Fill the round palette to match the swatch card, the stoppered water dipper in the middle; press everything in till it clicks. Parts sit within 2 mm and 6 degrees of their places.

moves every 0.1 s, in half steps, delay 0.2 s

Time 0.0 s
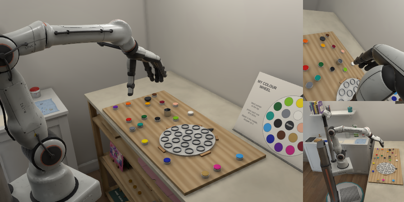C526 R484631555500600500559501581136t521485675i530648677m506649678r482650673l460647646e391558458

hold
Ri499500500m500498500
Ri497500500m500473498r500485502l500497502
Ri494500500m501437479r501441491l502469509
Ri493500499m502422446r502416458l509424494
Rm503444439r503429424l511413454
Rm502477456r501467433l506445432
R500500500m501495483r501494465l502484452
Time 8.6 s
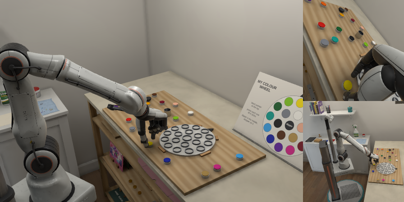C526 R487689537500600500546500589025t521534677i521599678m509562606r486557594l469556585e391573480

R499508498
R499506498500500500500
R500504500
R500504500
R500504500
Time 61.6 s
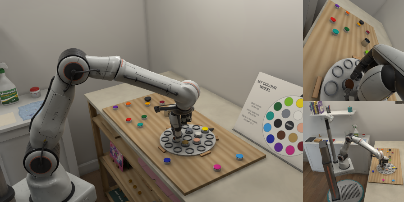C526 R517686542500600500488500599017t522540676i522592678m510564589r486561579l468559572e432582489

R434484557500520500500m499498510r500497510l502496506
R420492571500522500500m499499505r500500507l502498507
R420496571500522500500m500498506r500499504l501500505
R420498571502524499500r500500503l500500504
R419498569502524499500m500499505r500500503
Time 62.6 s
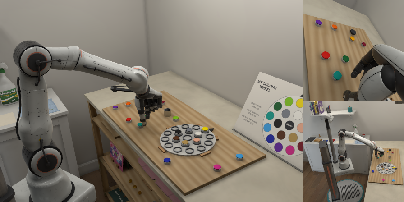C526 R479683577500600499530501595021t522536676i522597678m509561604r486558593l470556584e401573487

R485514512502506499500
R496508501
R497502499503500501500i499500500
hold
hold
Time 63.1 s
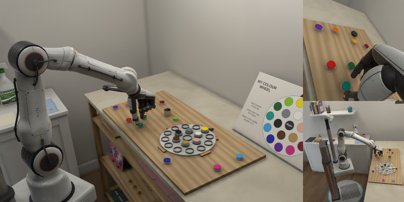C526 R475685580500600500534500594022t522536676i522597678m509561605r486557593l470556584e400573487

hold
hold
R502500499
hold
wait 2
R499514498
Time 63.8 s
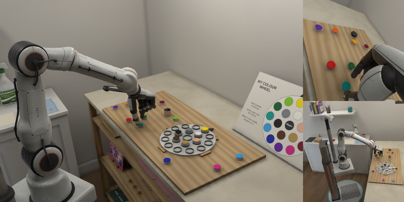C526 R476685580500600500534500594022t522536676i521597678m509561605r486557593l470556584e400573487

R499530498t500501500i500498500
R500532500t499507500i500492500
R500520500t499503500i500495500
R499508498t500503500i500496499m500500499r500500499l500500499
Rt501507499i501493498m500500496r500500496l500500496
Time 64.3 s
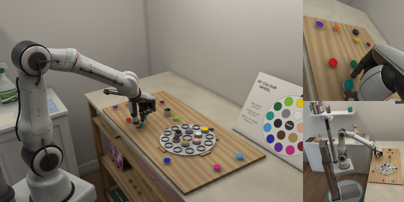C526 R476691580500600500534500594016t521540676i521593678m509561605r486557593l470556584e403574489

Rt501509498i501491498m500499495l501501496
Rm500500495r500500496l501501496
R499492498t501508498m500500495r500500496l501501497
R501482497i501493498m500500495r500500496l501501497
R509466497m500500496r500501496l500501497
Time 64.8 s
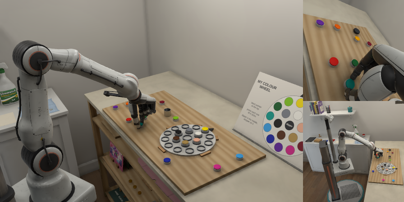C526 R476691580500600500534500594011t521543676i522589677m509561600r486557589l470557580e402573489

R521454492m500500496r500501496l500501497
R551460483t501508498m500500496r500501496l500501497
R580474474m500500496r499501496l500501497
R597488468m500501496l500501497
R597496468
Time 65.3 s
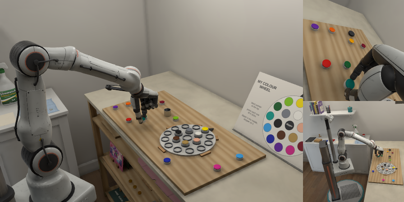C526 R484682577500600500534500594011t521543676i522589677m509561593r486558582l470558575e404574489

R597500468m500502498r500502499
R593502469
R583504471499500498500
R563508479
R537512486
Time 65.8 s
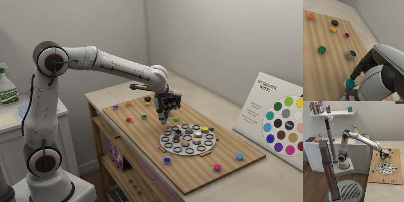C526 R510682569499600500534500594012t521543676i522589677m510564589r486560580l469559572e420578494

R515514494
hold
R497500499
R497498499
hold
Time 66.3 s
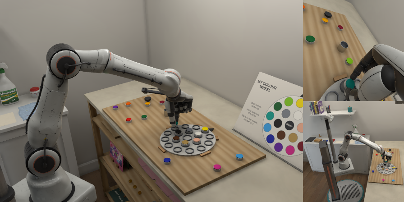C526 R517685566499600500534500594012t521543676i522589677m510564589r486560580l469559572e424580495

Rt501510498i501490498
R499508498t501517495i502483495m500500501l500500501
R499516498t502520495i503480494
R499520498t502521494
R499518498i503480493m500501500r499501499l501500500
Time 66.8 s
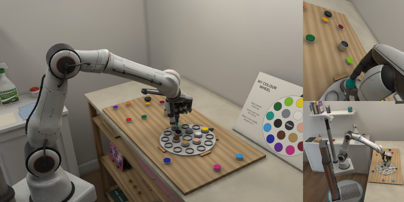C526 R518687566500600500534500594011t521544676i522589677m510564590r486560580l469559573e425580495

R497518497l501500499
R497520499
R497524497
R497528497
R499526496
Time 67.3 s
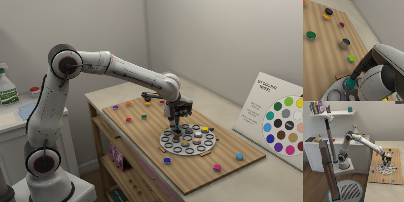C526 R517690566500600500534500594011t522544676i522589677m510564589r485561580l469559572e426580495

R497526497
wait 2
R499512498t501510498i502490498
R499500498t500499500i500499500l500500501
R499496498i500501500l500500501
R499494498t500499500i500501500l501500500
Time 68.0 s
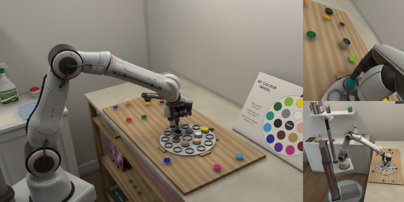C526 R517690566500600500534500594014t522542676i522590677m510564590r485561580l468559572e426580495

R499492498t500499500i500501500l501500500
R500488500
R498474501500508500500
R498460507500516500500t500497500i500502500m500499502r500499501l500499501
R500458534500526500500t500496500i500504500m500497505r501497504l501498505
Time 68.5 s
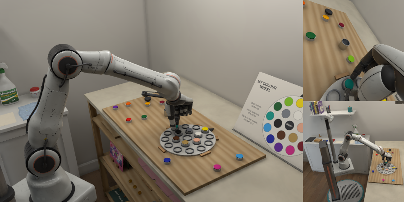C526 R518687566500600500536500593015t521541676i522591677m510564590r485561580l469559572e425580495

R504470563500532500500t500496500m500496508r501496506l500499505
R505486581499532498500i499503501m499499509r500498508l502496506
R505496588499532498500t500498501i499502501m499500506l502497505
R503510576501530497500t500499500r500500504l501498504
R502518557501526497500t500499500m500500503r500500503
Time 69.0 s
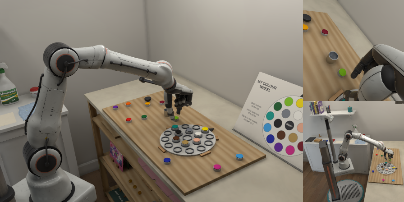C526 R519681583499600499560501580021t521537676i521597678m509561600r486557588l470555580e423580500

R500520530501516497500m500500503r500500503l500500502
R498516511501508497500m500500503r500500503l501500502
R498508501m500501503r500500503l501500502
Rl500501502
Rm500501502l500501501
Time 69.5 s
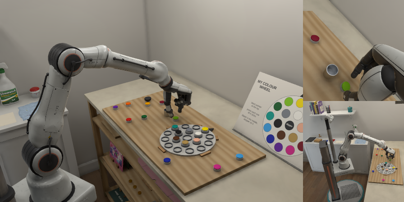C526 R520685591500600500571500570022t521536676i521597678m509561603r486557593l470555584e424582505

hold
R499502498
R499516498
R499528498t500502500i500496500
R499528498t500508500i500491500
R497518499t500511501i500494500
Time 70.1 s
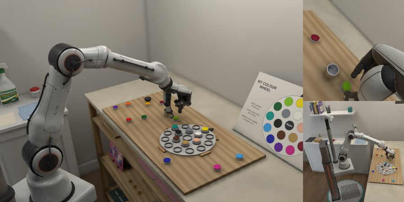C526 R520689591500600500571500571022t521536676i521597678m509562605r486557594l470556585e425582506

R497508499t500505500i500493499
Rt500499500i500497500
Rt501502498i501493498m500500499r500500499l500500499
Rt501507498i501490498m500500496r500500496l501500496
R499492498t501510497i501489497m500500495
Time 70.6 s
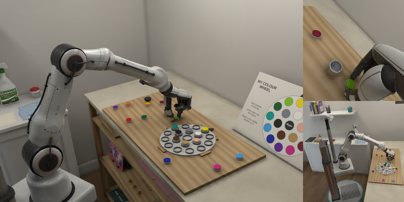C526 R520692591500600500571500571013t521541677i521590679m509562605r486557594l470556585e426583506

R499484498i501491498m500500495r500500496l501501496
R502466495500508500500t501511498i501491498m500500495r500500496l501501496
R507452489500518500500m500500496r500500496
R523450475500524500500i502490497m500500496r500501496l500501497
R541460455500528500500m500500496r500501496l500501497
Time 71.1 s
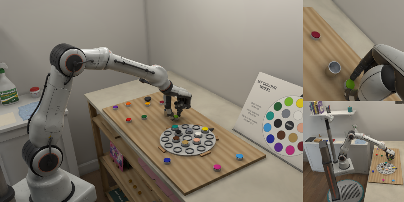C526 R520685590500600500575500566012t521542676i522588679m509562597r486557587l470557578e424581505

R551476442500530500500
R554490439500532500500i501490497m500500496r499501496l500501497
R556498439497532499500m500501496l500501497
R556504439497530499500
R546512446499528498500m500502498r500502498l500501499
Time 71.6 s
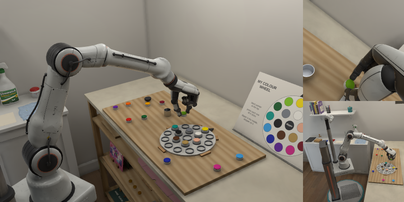C526 R534680575499600501591500541012t521542677i522588678m510563591r486558581l469558574e425581502

R535520457499524498500
R519520476497516499500
R507516491497508499500r499502499
R501508497
R497502499
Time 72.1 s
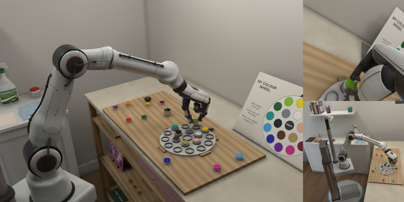C526 R542684566499600501597500524013t521542677i522588678m510564589r486560580l469559572e429583502

hold
hold
R499508498t501513497i502488497m499499500
R501518497t502520494i503481494m499499501r500500501
R501520497t502523493i504479493
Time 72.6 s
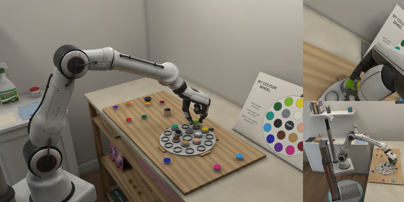C526 R542685566500600500597500524013t521542677i522588678m510564589r485561579l469559572e429583503

R499516498t502523493i504477492m500500499r500500499
R497516497
R497524497
R497526499
R495532498
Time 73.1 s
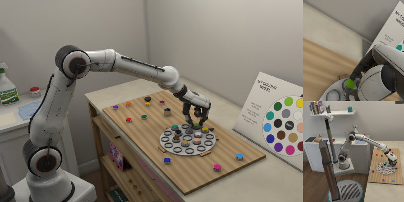C526 R542690566500600500597499524011t521543676i523587678m509564589r485561579l469559572e430584503

R495532498
hold
hold
R497514499t501512497i501488497
R499500498t501500500i500499500
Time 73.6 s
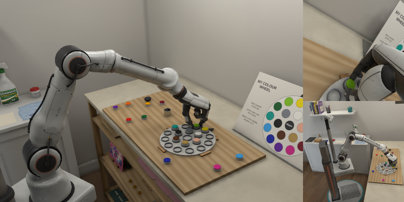C526 R542690566501600501597499524012t521543676i523587678m509564589r485561579l469559572e430584503

R499496498t500499500i500501500
R499496498t500499500i500501500
R497492499t500499500i500502500
R497486499t500498500i500502500
R495470493t500497500i500503500
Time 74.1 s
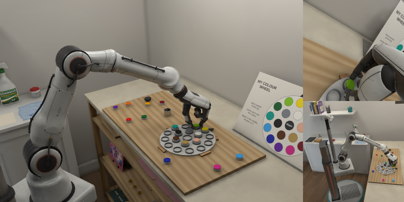C526 R542689566500600500597500524016t521540677i522590678m509564589r485561579l469559572e430584503

R489460481t500499500m500499503r500499502l500499502
R469466452500498500500t500497500i499505500l500500504
R452482422i499505500m500498510r500497509l501497507
R444494408500498500500m500499507r500498506l501499504
R443498406m500497507l501498507
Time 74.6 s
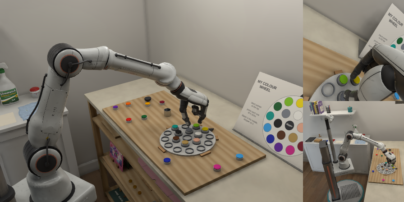C526 R536682556500600500597500525021t521537677i522595678m509562593r486559583l469558576e421579496

R443500406499498503500t501500500m500498505r500500503l501499505
R442500407499498503500m500499505l501498504
R441500405499498503500r500500503l501500502
R443500406m500501502r500500503l501500502
R442502402499498503500m500501502r500500503
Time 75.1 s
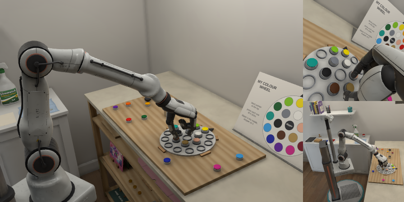C526 R520682531501600501596499527021t521536677i522598678m509559602r486558590l469555583e402573484

R444502408m500501502r500500503
R451504420497498503500m500501502
R461508436m499502502
R479512461
R490516480
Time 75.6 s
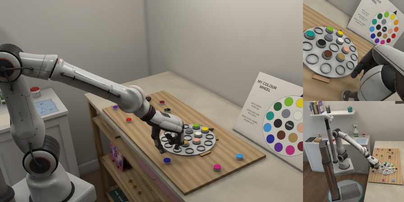C526 R506684507501600501596499528022t521536677i522598678m509561605r486558594l470556585e384573479

R498510494498498501500
R499504498
hold
hold
R500516500
R500530500t500503500i500497500
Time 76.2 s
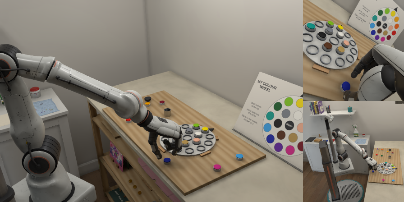C526 R505685506500600500596500529023t521536677i522598678m509562605r486558594l470556585e384573480

R498532501t500508500i500491500
R500520500t500501500i500498500
R500510500t500505499i500494499m500500498r500500498l500500498
Rt500503500i500496500m501500500r500499500l500500499
hold
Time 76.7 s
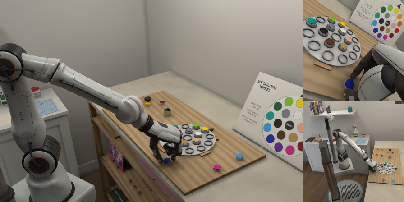C526 R505691506500600500596500529016t521540677i522593678m508562606r486558594l470556585e388573480

R498498501t500499500i499500500m500500501
R498494501t500502499i500496498m499500499r500501499l501500499
R498486501t500506498i501493497m500499495r500500496l501500496
R500468506t500509498i501492498
R500454517t501509498m500500495r500500496l501501496
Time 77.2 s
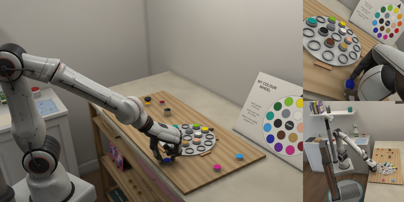C526 R505691506500600500596500529013t521541676i522589678m509562605r486557593l470556584e386573480

R499458548t501510498m500500495r500500496l501501496
R498472575i501492498r500501496
R499486590501498502500i501491498m500500496r500501496l500501497
R499496594m500500496r500501496l500501497
R498500597
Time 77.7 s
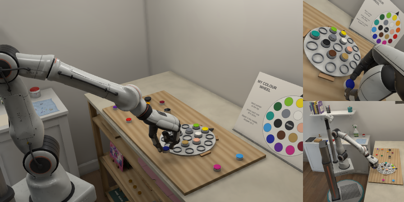C526 R505682520500600500596500529011t521543676i522589678m509562597r486557585l470557577e385573478

R496502591502498499500m500500496r499501497l500501497
R497506578
R498510563m500501497r499502498l500501498
R498512535
R499514515m500502498r500502498
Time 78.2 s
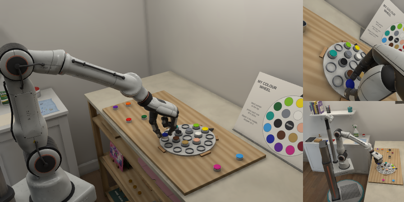C526 R505682542500600499595500530011t521543676i522589678m510562591r486558581l469559573e394573482

hold
hold
R499498498
hold
R500500500t501512497i502489497r500501500
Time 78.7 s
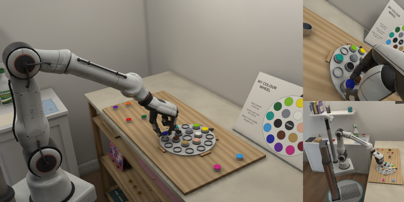C526 R505685545500600500595500530013t521543676i522589678m510564589r486560580l469559572e396573483

R499508498t502519495i503482494m500500501l500500501
R501516497t502521494i504479493
R501518497t502522494i503478493m499500500
R500516500t502522493l501500499
R497518499
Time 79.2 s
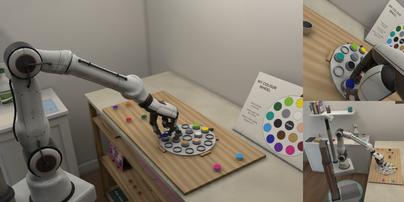C526 R505688545500600500595500530011t521543676i522588678m509564590r486561580l469559573e397573483

R497520499
R499520496
R497524497
hold
hold
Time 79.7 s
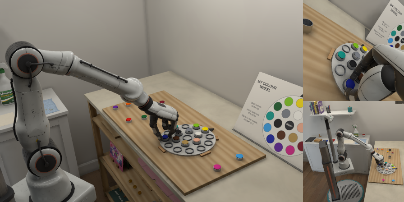C526 R505690545501600501595499530011t521543676i522588678m509564589r486561580l469559572e398573484

R499510498t502517496i503484495
R501500497t501506499i501495499
R501496497t500499500i500501500
R500496500
R500492500t499499500i499502500
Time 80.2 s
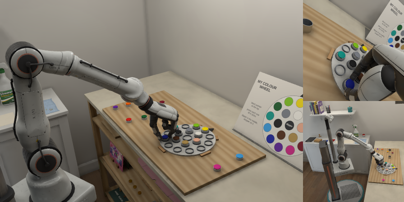C526 R505689545500600500595500530014t522541676i522589678m509564589r486561580l469559572e398573484

R498488501500498500500t500498500i500502500
R496472506500494500500t500497500i500503500
R490462519500488500500t500498500m500499502r500499502l500499502
R477468551500482500500t500497500i499505500m500501505r500498506
R461486583500478500500m500500507r500498505l501497507
